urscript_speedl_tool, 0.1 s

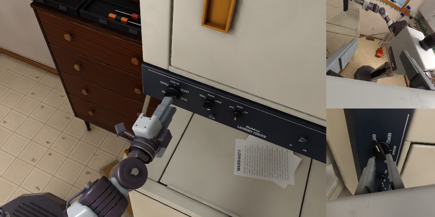R 28 644 484, 44 0 90, -29 -95 14, 26. L -622 406 731, 61 41 -68, -65 -24 -73, 104. Camera 1922, 1 81 58, 100 -1 0

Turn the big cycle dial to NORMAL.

speedl(in_tool([0.007, 0.006, 0.062, -0.02, 0.01, -0.22]), a=5) # right
rq_move(191) # right
speedl(in_tool([0.000, 0.000, 0.000, 0.00, 0.00, 0.00]), a=5) # left
rq_move(0) # left
